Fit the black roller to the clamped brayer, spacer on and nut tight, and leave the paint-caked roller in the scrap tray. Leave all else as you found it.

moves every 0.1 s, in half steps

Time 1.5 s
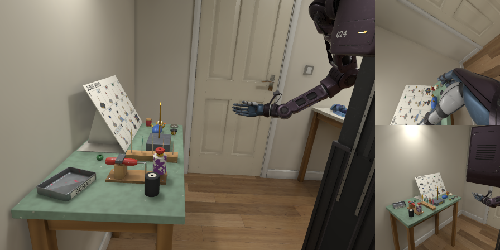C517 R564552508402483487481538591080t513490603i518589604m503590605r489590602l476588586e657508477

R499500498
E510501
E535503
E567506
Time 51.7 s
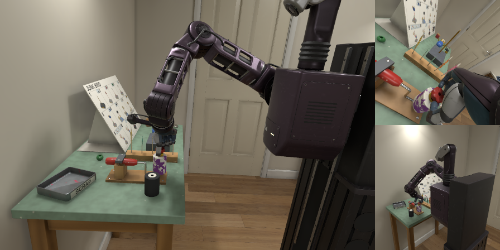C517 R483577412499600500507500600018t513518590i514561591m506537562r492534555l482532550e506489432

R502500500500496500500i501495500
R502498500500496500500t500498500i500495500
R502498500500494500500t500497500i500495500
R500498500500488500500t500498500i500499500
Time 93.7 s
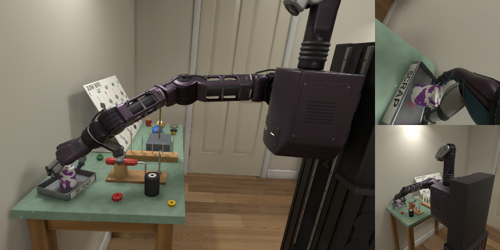C517 R417587393456583535437499423059t512503605i520575605m506575605r492534551l482533547e499528437

Rl501499503
R504492498r500500502
R508482495r500500502
R513466491l500500501
R518448484r500500502
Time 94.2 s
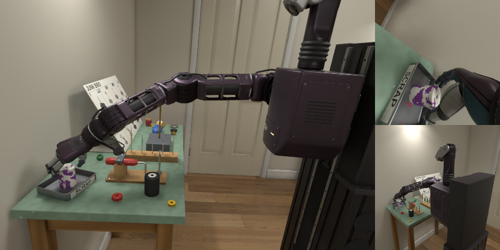C517 R418584393456582535437499423059t513504605i520575605m506575605r492534554l482532550e499526438

R530440483500498498500
R547440487500492498500e502442534
R573452490500484496500
R598464497500478496500
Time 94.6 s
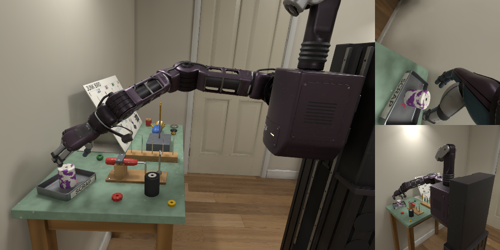C517 R426574390455583533440500420059t513504605i520575605m506575605r492534555l482532550e499517444

R617474499497472494500
R623482503497468492500e521468582
R623488503497466492500e524470576
R625494502499464492500
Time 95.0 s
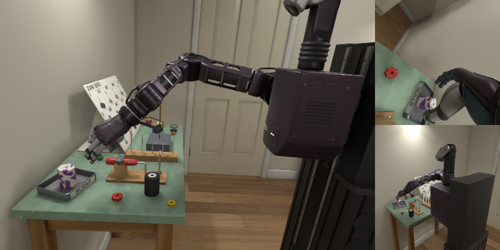C517 R447570390452585523457500410059t513504605i520575605m506575605r492534555l482532550e503510460

R627498504499466492500
R627502504499466492500
R623506505497468492500
R615514505497470492500e521504542
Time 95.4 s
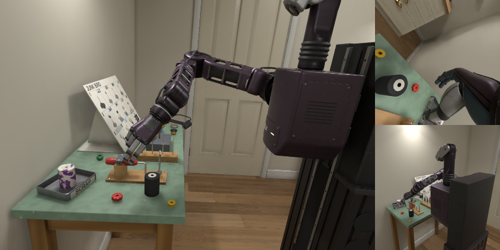C517 R470570391451587511477500403059t513504605i520575605m506575605r492534555l482532550e507509471

R597522503499476494500
R569528502500482496500
R538526500500490496500
hold
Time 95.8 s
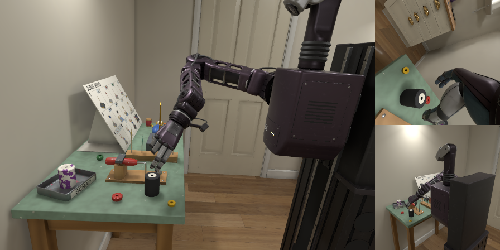C517 R484574392453588505490500401059t513504605i520575605m506575605r492534555l482532550e509512476

R506506499
hold
R502500498
R500500498
